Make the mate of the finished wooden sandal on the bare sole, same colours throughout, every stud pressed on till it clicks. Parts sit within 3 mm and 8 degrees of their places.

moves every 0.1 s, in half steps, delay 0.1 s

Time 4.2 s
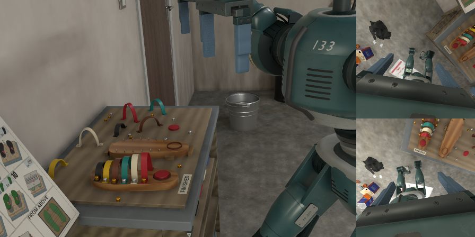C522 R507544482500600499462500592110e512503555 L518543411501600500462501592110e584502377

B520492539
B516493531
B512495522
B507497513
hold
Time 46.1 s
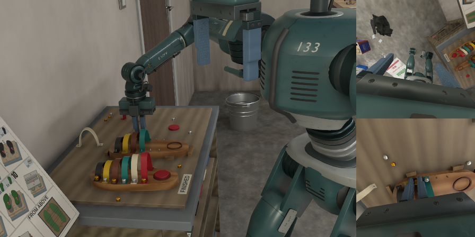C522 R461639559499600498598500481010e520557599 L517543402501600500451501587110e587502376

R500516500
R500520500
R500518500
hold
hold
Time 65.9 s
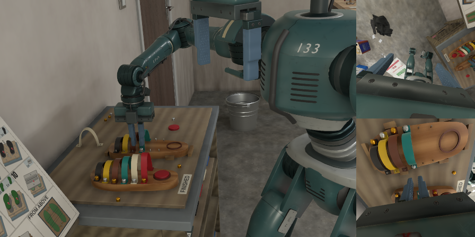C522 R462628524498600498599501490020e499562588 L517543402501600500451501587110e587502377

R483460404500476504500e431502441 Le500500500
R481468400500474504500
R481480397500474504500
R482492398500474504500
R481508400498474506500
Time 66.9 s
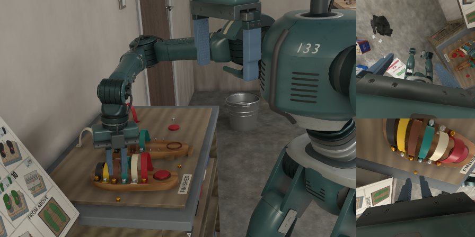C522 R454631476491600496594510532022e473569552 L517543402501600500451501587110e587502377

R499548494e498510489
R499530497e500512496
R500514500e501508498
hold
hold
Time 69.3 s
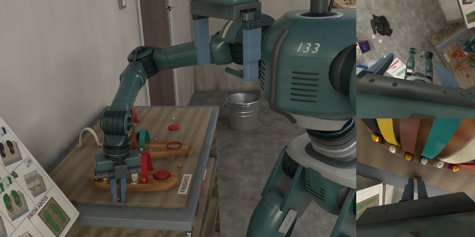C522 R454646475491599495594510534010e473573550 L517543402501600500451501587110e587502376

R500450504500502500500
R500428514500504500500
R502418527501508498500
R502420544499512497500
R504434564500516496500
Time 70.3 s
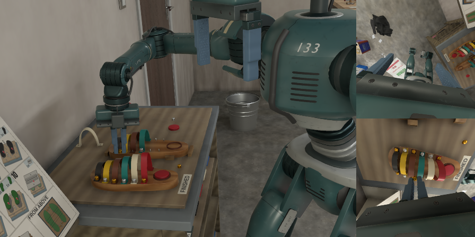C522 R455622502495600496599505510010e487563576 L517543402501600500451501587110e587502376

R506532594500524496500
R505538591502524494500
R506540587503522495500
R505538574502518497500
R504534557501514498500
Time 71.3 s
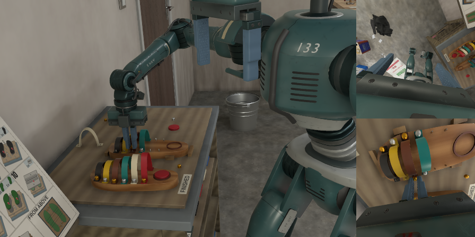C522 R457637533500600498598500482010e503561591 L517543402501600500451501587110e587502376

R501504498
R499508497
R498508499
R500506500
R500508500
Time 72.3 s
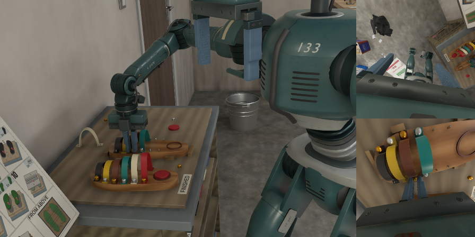C522 R457640533499600498598501482010e502562590 L518543402501600500451501587110e587502376

hold
R500512500
R500506500
R500504500
R500502500500500500510
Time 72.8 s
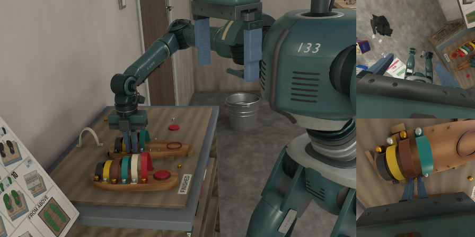C522 R457640533499600498598500482010e502562590 L517543402501600500451501587110e587502376

R500502500500500500504
R500498500
R500482500
R499460502
R502438508
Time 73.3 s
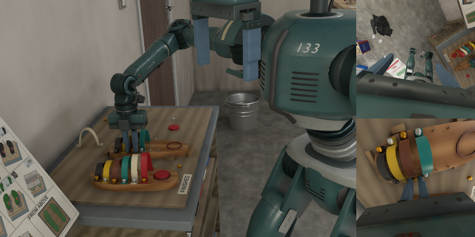C522 R457638533499600498598500482014e503561591 L517543402501600500451501587110e587502376

R507424519500500500508
R517434540e547490528
R525452561e562494533
R535476579e579494536
R540494593
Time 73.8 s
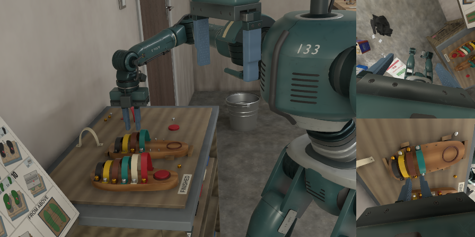C522 R460623541499600499598501482022e513559596 L517543402501600500451501587110e587503377

R543510596
R541518595
R539524594
R540528597e574492507
R541530595e569496504
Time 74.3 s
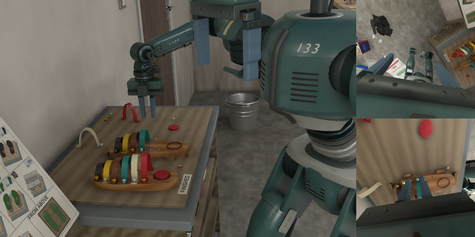C522 R471626569499600498598501482022e540555603 L517543402501600500451501587110e587502376

R539530591e559496500
R539532591e553496499
R539536591e547500497
R538536589e535500497
R538538586e528502497
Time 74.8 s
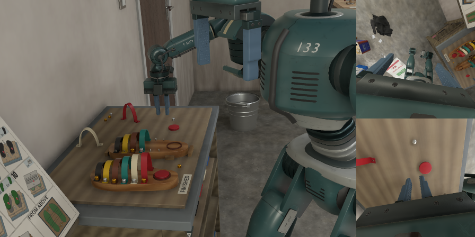C522 R481635594498600499598501482022e554555602 L517543402501600500451501587110e587502377

R529534569e516504498
R523532553e510512499
R511528531
R505526515
R501526503
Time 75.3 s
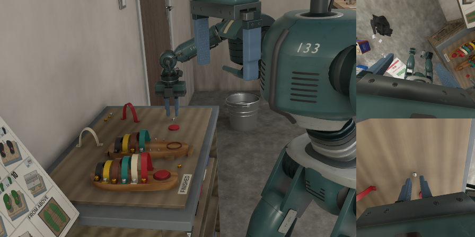C522 R487643608498600499598502482022e556557602 L517543402501600500451501587110e587502376

R500524500
hold
R500504500
hold
hold
R497498501
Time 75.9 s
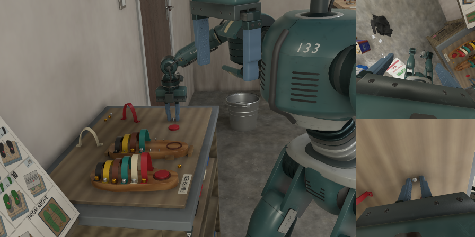C522 R487647608498600499598502482022e555557602 L517543402501600500451501587110e587502376

hold
hold
hold
R500500500500500500478
hold
hold
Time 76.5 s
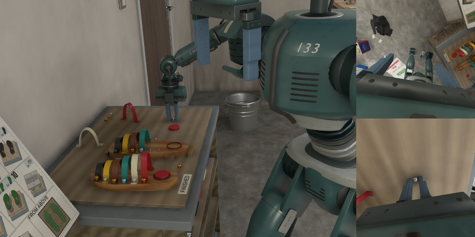C522 R487647608498600499598502482011e555557602 L517543402501600500451501587110e587502376

hold
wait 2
R497492493
R490478482
R480466461
R467458436e480494501
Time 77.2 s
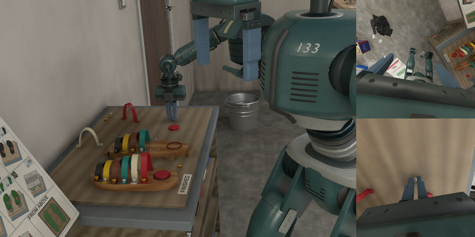C522 R486645607498600499598502482010e555556602 L517543402501600500451501587110e587502376

R458456418e475498503
R454456413e463500502
R453458410e451502502
R451460407e441504500
R451464407e435504498
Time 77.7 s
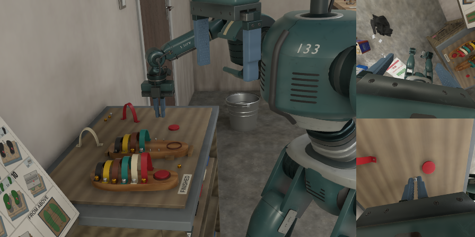C522 R474632584499600499598501482010e543556603 L517543402501600500451501587110e587502377

R452466405e428510494
R451468407e419512489
R452476405
R448480403
R448490403
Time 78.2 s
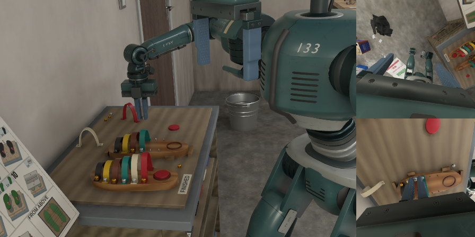C522 R463624561499600499598501482010e527558601 L517543402501600500451501587110e587502377

R452504405
R456524413
R465544432
R478558457
R490556479
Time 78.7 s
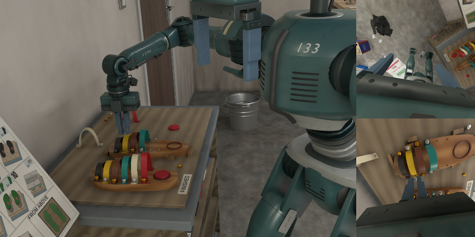C522 R451628537500600499598500482010e504561591 L517543402501600500451501587110e587502376

R495540492
R499522497
hold
hold
hold
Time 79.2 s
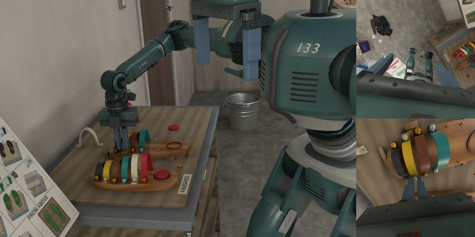C522 R450637534499600499598500482010e500562589 L517543402501600500451501587110e587502376

hold
R500504500
R500508500
R502510501
R500508500
R500508500
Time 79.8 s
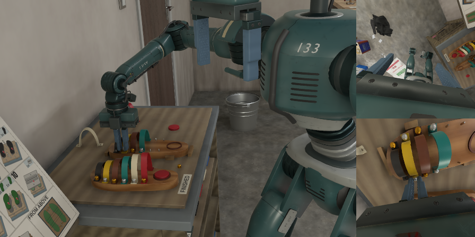C522 R450639534499600498598500482010e500562588 L517543402501600500451501587110e587502376

R500510500
R500516500
R500522500
R499520502
hold
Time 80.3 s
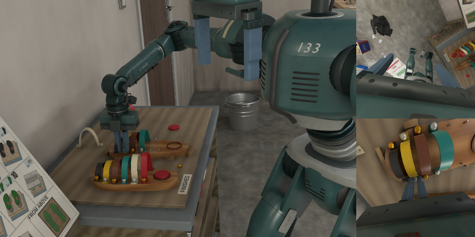C522 R450640534499600499598501482010e499563588 L518543402501600500451501587110e587502376

hold
hold
R500512500
R500506500
R500504500
R500502500498500499510
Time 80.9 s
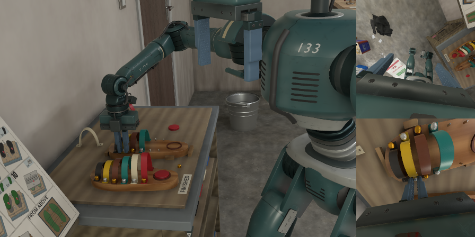C522 R450640534499600499598500482010e499563588 L517543402501600500451501587110e587502376

R500502500500500500504
R498498499500500500500
R501486498
R500470500
R500450500
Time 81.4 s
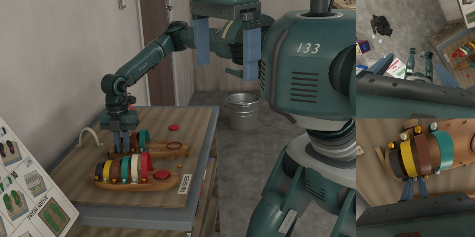C522 R450638534500600498598500482014e500562589 L517543402501600500451501587110e587502376

R500438500
R500436500
R500444500
R500460500
R500476500
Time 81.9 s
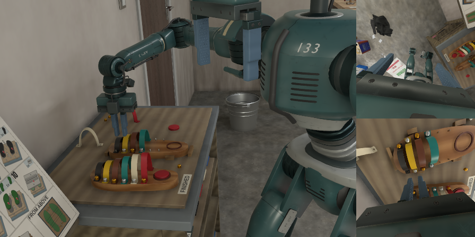C522 R450623534499600498598500482014e502561590 L517543402501600500451501587110e587502376

R500488500
hold
hold
hold
B499499500
B495495500
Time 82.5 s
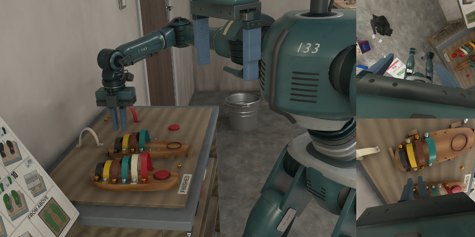C522 R450621534500600498598500482014e502560590 L517543402501600500451501587110e587502377

B490489500
B485482499
B480477499
B476472499
B473469500
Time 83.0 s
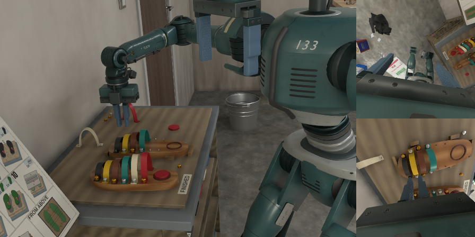C522 R452621545500600498598500482014e505561603 L519543413501600500451501587110e589502389

B471466500
B469464500
B468464499
B468464499
B470466499
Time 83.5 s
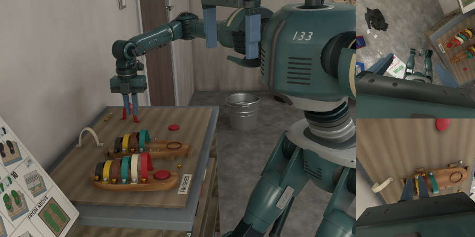C522 R457621569500600498598500482014e510560628 L524543437501600500451501587110e594502414

B473468499
B475471499
B479476500
B483481500
B489487500
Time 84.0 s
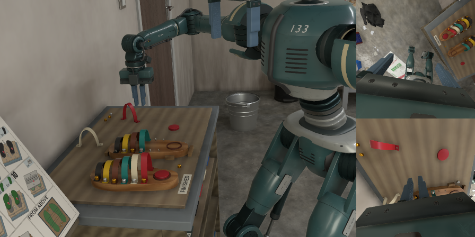C522 R461621589500600498598500481014e514560644 L528543456501600500451501587110e597502430

B494492500
hold
hold
hold
hold
